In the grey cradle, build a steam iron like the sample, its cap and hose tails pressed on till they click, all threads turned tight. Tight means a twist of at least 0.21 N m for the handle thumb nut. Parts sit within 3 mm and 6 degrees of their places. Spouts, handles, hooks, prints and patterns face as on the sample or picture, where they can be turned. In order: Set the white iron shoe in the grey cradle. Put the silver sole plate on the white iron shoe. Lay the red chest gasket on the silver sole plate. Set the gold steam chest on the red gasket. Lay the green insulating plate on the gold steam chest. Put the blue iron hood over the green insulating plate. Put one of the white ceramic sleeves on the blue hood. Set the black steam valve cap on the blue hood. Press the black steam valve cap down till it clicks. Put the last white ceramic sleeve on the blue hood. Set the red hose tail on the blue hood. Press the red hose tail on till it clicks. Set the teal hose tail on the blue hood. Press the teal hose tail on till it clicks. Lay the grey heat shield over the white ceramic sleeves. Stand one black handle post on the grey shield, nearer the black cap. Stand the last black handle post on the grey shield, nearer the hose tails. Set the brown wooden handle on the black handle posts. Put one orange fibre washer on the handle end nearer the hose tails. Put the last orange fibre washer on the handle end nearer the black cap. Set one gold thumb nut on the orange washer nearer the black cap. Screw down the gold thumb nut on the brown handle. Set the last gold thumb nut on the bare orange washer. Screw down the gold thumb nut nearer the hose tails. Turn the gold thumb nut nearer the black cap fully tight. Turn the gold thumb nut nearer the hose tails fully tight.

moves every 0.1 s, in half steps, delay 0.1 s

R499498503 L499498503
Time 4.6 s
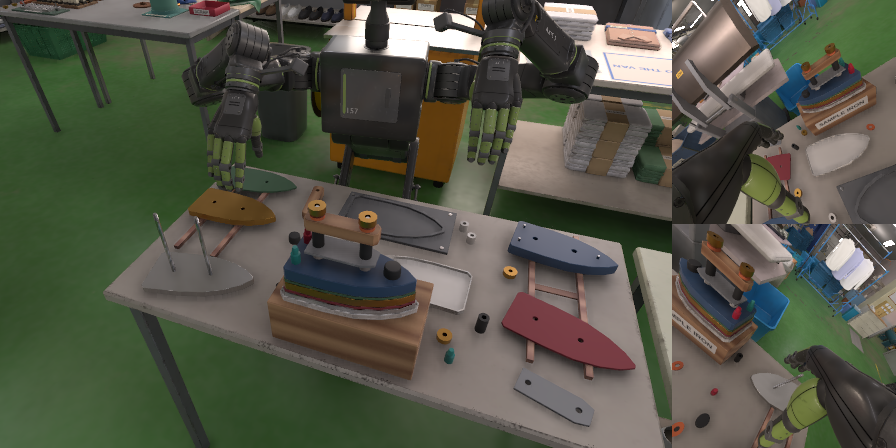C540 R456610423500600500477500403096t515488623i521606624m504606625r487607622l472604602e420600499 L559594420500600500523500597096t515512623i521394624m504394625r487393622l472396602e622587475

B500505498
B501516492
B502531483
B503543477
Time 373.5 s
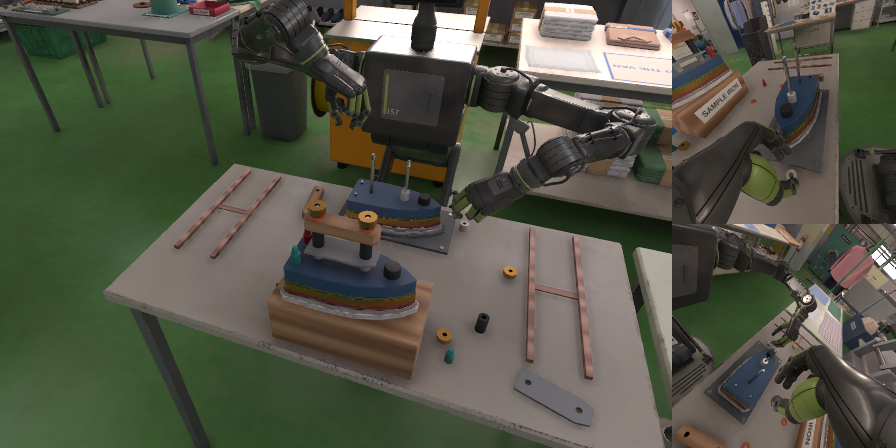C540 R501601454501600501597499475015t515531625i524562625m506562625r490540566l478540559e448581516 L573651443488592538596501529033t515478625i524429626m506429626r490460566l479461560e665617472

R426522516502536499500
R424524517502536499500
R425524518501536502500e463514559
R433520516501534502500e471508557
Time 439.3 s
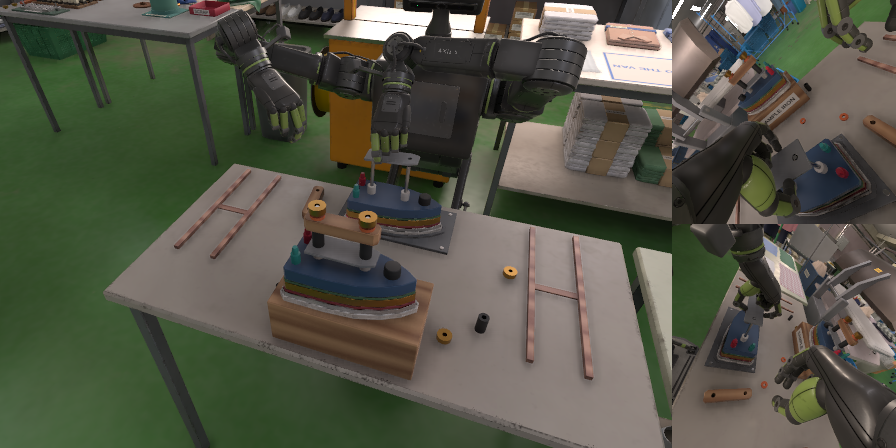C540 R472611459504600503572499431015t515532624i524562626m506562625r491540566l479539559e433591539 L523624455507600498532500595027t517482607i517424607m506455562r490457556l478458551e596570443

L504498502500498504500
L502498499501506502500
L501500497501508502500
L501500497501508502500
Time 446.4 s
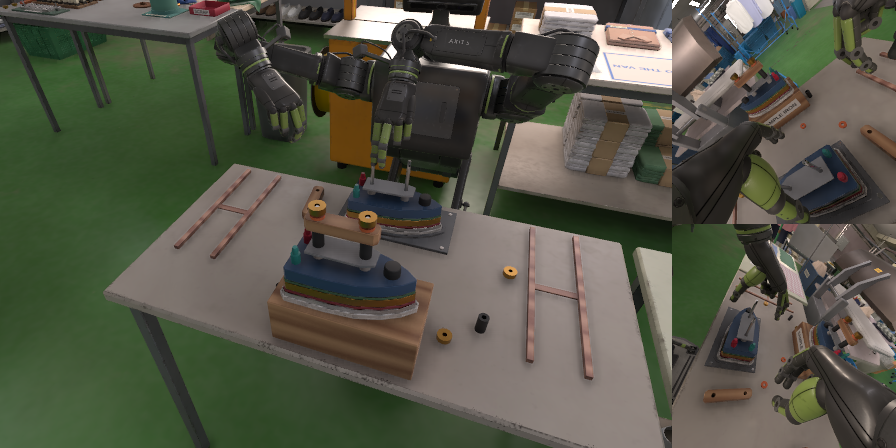C540 R472611459504600503572499431015t515532624i524562626m506562625r491540566l479539559e433591539 L524618454500600500533499594096t515511623i524395624m506394625r490460566l479461560e602569442

L541512467501524502500t500486500i500511499m500513500
L551516456501530502500t500489500i500510500m500512501
L558518448500534500500t500486500i500512500m500512500
L559518442500536500500t500492500i500513500m500512500
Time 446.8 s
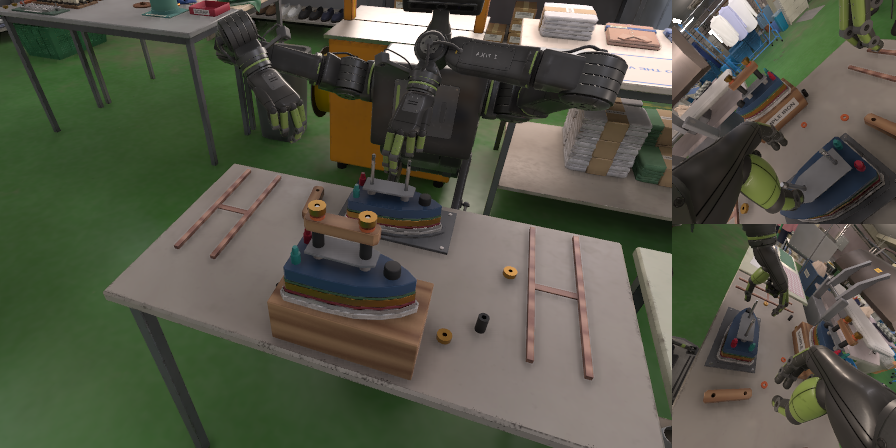C540 R473611459504600503572499431015t515532624i524562626m506562625r491540566l479539559e433591539 L532621447500600501549499587065t515492624i523412625m506411625r490460566l479461560e616576437

L555518440500536500500t500496500i500505500m500510500
L554518434500536500500t500498500i500505500m500505500e591554505
L553520428500536500500t500498500m501504500
L550520422498536501500t500499500i500501500m500501500
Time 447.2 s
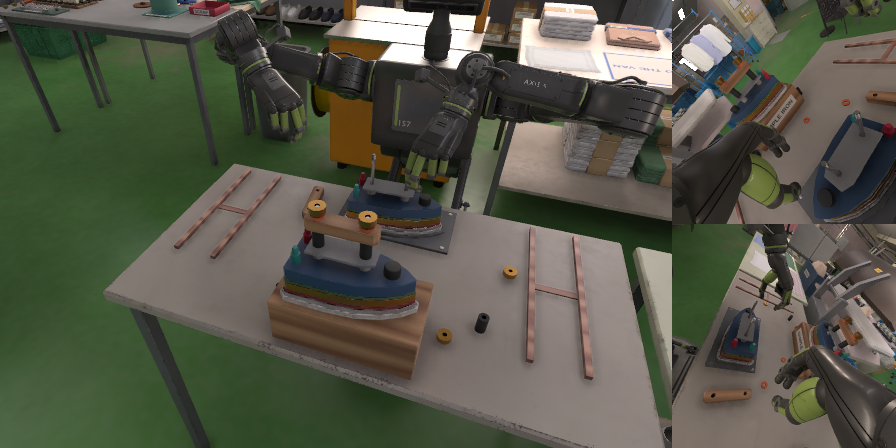C540 R473611459504600503572499431015t515532624i524562626m506562625r491540566l479539559e433591539 L544625433500600501570499571045t515483625i523423625m506424625r490460566l479461560e637589436

L547518417498534501500t500494499i500503499m500504499r500500499l500500499
L542518409500534500500t500497500i500502500m500502500r500499500l500501500
L537518404500534500500t500492499i500504500m500504499r500500498l500500498
L531516403498530501500t499502500i500499500m500498500r500500501l500500501
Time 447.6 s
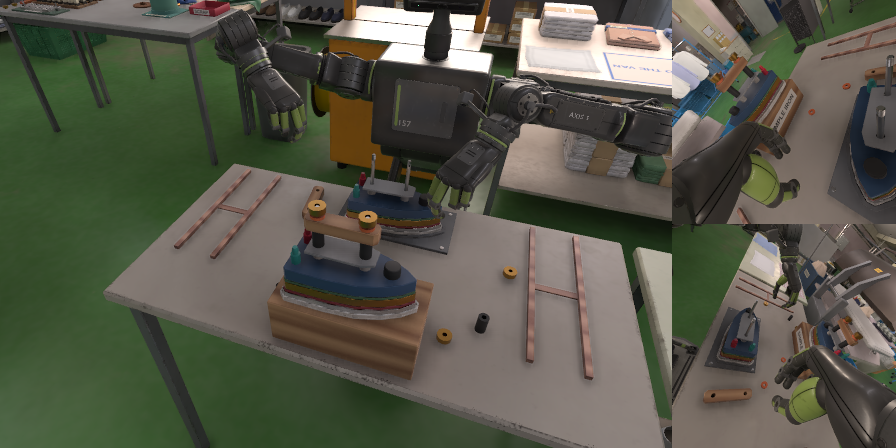C540 R473611459504600503572499431015t515532624i524562626m506562625r491540566l479539559e433591539 L554629415499600501586500551037t516479624i523427625m506427625r490460565l479461559e649600438

L529514402497528499500i500498500m500498500
L524514403497528499500l500500501
L524514403497528499500e461510481
L523522405497528499500
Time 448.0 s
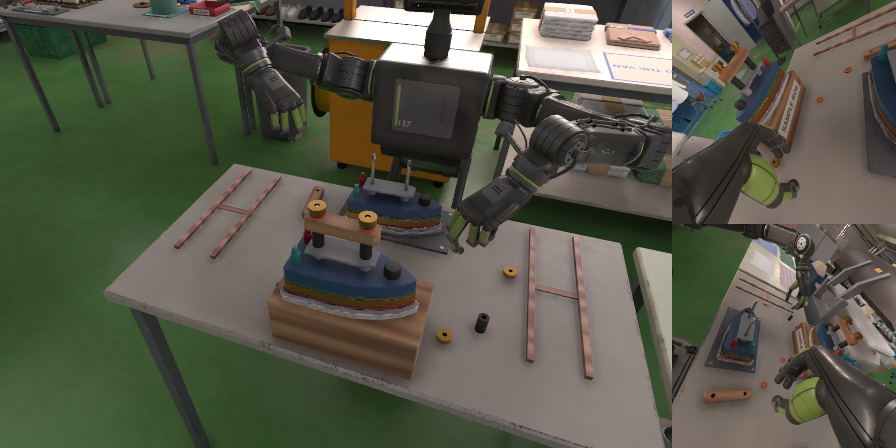C540 R473611459503600503572499431015t515532624i524562626m506562625r491540566l479539559e433591539 L560633393499600501595500531039t515480624i523426625m506426625r490460566l478461560e646605436

L522530411497526499500
L517546434498518501500
L510558462498510501500
L507548484
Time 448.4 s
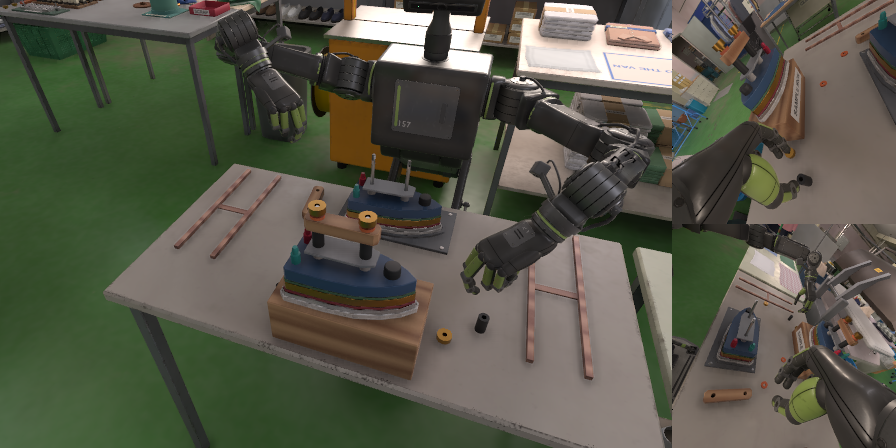C540 R473611459504600503572499431015t515532624i524562626m506562625r491540566l479539559e433591539 L564641375499600500599501514040t515481624i523426625m506426625r490460566l478461560e636609431

L504530495
L503514501
L501506502
hold
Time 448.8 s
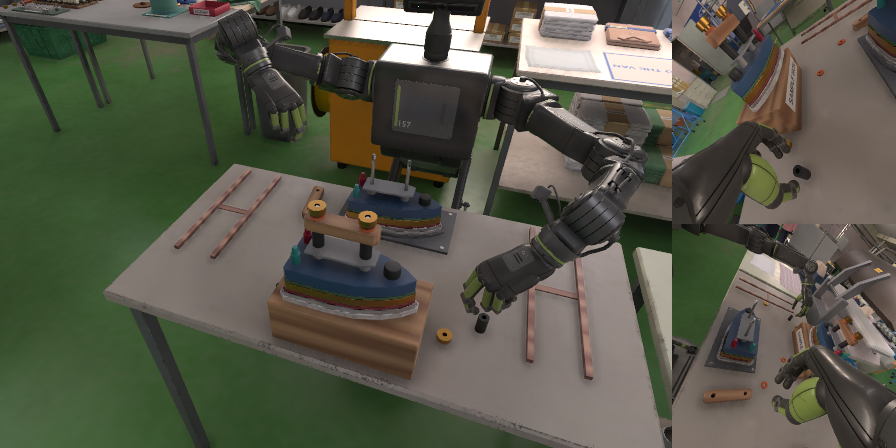C540 R473611459503600503572499431015t515532624i524562626m506562625r491540566l479539559e433591539 L565649372499600500599501512040t515481624i523426625m506426625r490460566l478461560e635613431

hold
hold
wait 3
L501512502t500499500
L501526502t501495500i500502500m500502500r500500499l501500499
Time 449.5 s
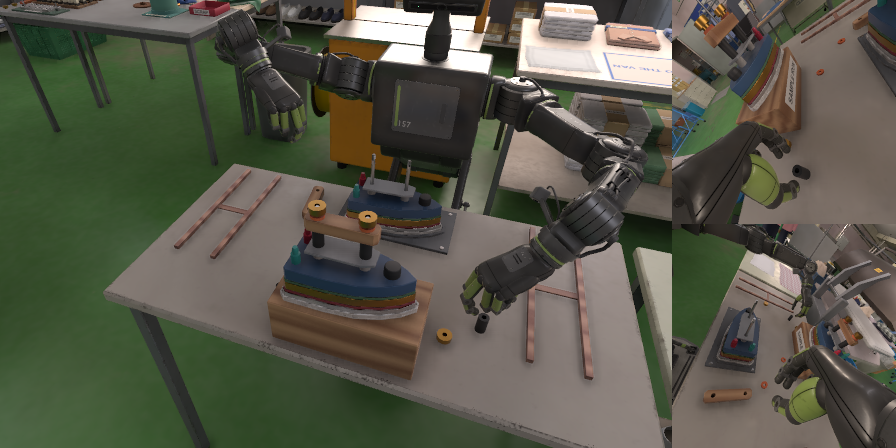C540 R473611459504600503572499431015t515532624i524562626m506562625r491540566l479539559e433591539 L565649372499600499599501512040t515481624i523426625m506426625r490460566l478461560e635613431

L501536502t500499500i500499500m500499500r500500499l501500500
L501538502500502500500t501495500i500502500m500502500l500500499e499512498
L501532502t500501500i500499500m500499500r500500501l500500501
L501522502t500495500i500503500m500503500r500500499l500500499
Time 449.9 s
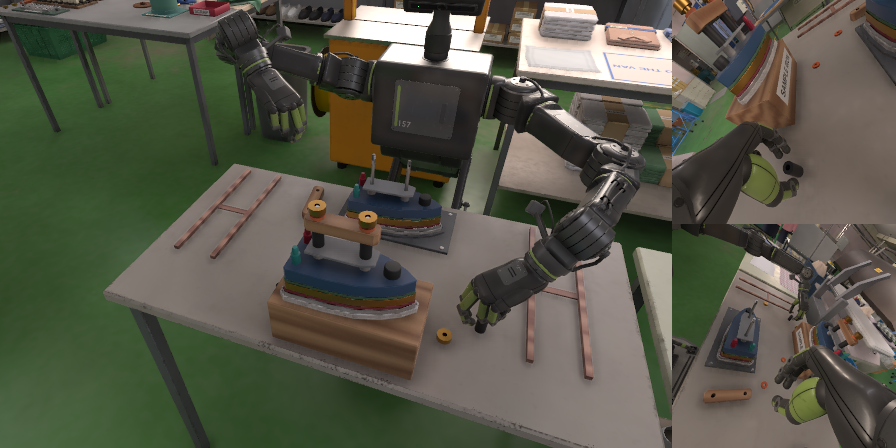C540 R473611459503600503572499431015t515532624i524562626m506562625r491540566l479539559e433591539 L565657372500600500599500512035t515477624i523427625m506427625r490460565l479461559e635616431

L501514502t500502500i500501500m500501500r500500501l500500501
L501506502
Lr500500501
hold
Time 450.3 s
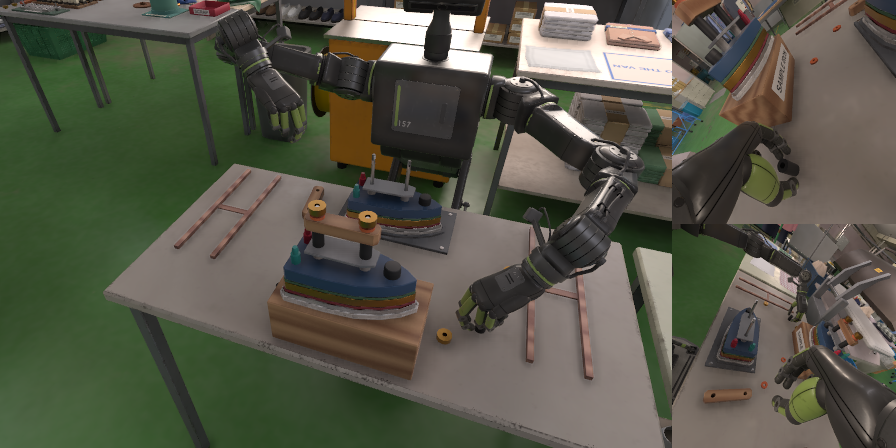C540 R473611459504600503572499431015t515532624i524562626m506562625r491540566l479539559e433591539 L564660372499600500599501512035t515478624i523428625m506428625r490460566l478461560e636618431

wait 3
Lt500496500i500504500m500504500
hold
Lt500496500i500504500m500504500
Lt500496500i500504500m500504500
Li500504500m500504500
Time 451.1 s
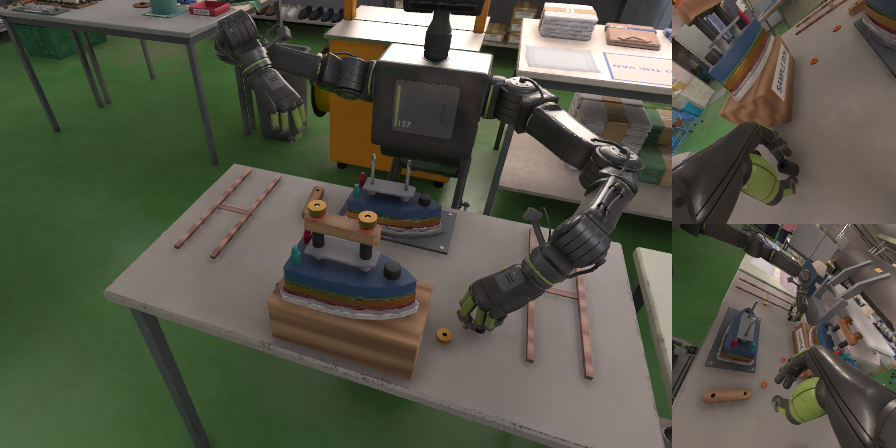C540 R473611459504600503572499431015t515532624i524562626m506562625r491540566l479539559e433591539 L565660372499600500599501512028t515475624i523432625m506432625r490460566l478461560e636618431

Lt500497500i500504500m500504500
Lt500497500i500505500m500504500
Lt500496500i500504500m500504500
Li500505500m500504500
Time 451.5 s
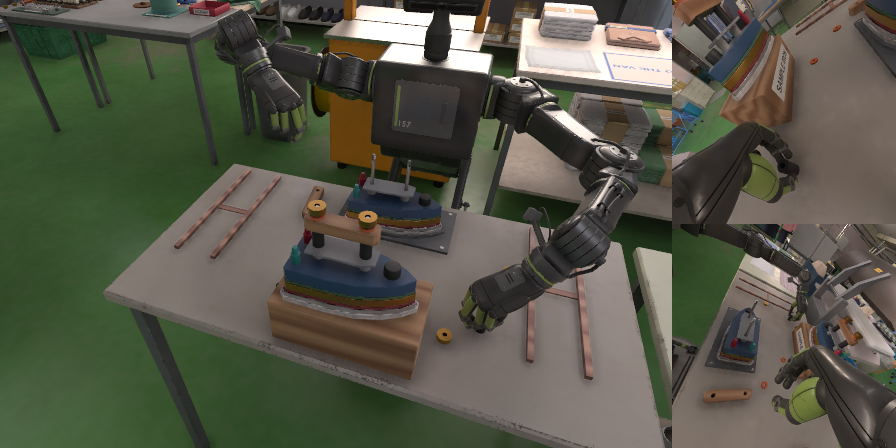C540 R473611459504600503572499431015t515532624i524562626m506562625r491540566l479539559e433591539 L565660372499600500599501512019t515471624i523437625m506437625r490460566l478461560e636618431

Lt500496500i500505500m500504500
Lt500501500i500505500m500504500
Lt500497499i500501499m500501499r500500499l500500499
Lt500490497i499503498m500502498r500500497l501500498
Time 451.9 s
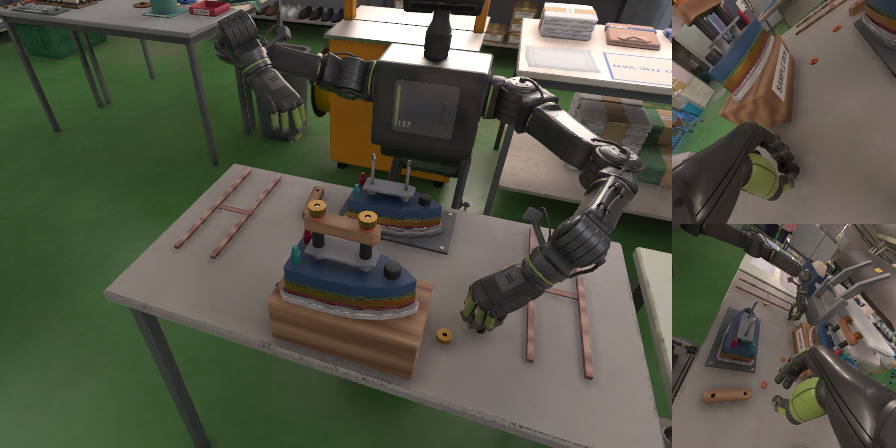C540 R473611459504600503572499431015t515532624i524562626m506562625r491540566l479539559e433591539 L565660372499600500599501512014t515470625i524441626m506441625r490460566l478461560e636618431

Lt501483495i499504498m500504498l501500497
Li499506498m500506498r500500497
Li499507498m500507497r500500497l501500497
Li498508497m500508496r500500497
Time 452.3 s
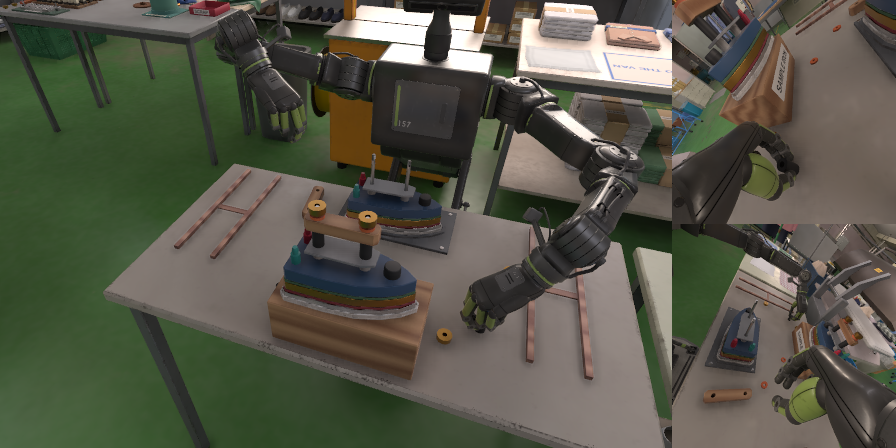C540 R473611459504600503572499431015t515532624i524562626m506562625r491540566l479539559e433591539 L565660372499600500599501512011t516467624i524441625m506440625r490460563l479461557e636618431

Lr500500497l500500498
Lm499507497r500500497l500500498
L503490501
L503476501i499507498r500499497l500499498
